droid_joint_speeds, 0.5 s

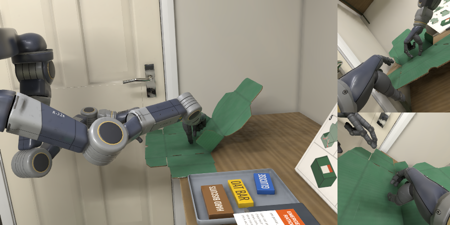R joints -17 66 -47 33 82 -48 -52, 585 230 844, 8 31 -95, 22 92 32, 27, tips 15 27 124, 23 68 125, 6 68 125, -10 40 66, -22 39 60. L joints 89 -23 -31 118 66 -62 -77, 431 329 853, 72 2 -69, -69 -1 -72, 96, tips 15 12 123, 24 -106 124, 6 -106 125, -10 -40 66, -21 -39 60. Torso joints 504. Base. Camera 472 -860 1247, 3 96 -27, 100 -5 -6

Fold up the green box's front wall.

[0.00, 0.00, 0.00, 0.00, 0.00, 0.00, 0.00, 0.49, 0.000, 0.000, 0.000, 0.000, 0.000, 0.000, 0.000, 0.000, 0.000, 0.000, 0.000, 0.000, 0.000, 0.000, 0.000, -0.07, 0.41, -0.41, 0.01, -0.48, 0.24, 0.75, 0.00, 0.000, 0.000, 0.000, 0.000, 0.000, 0.000, 0.000, 0.000, 0.000, 0.000, 0.000, 0.000, 0.000, 0.000, 0.000, 0.000, 0.000, 0.000, 0.000]
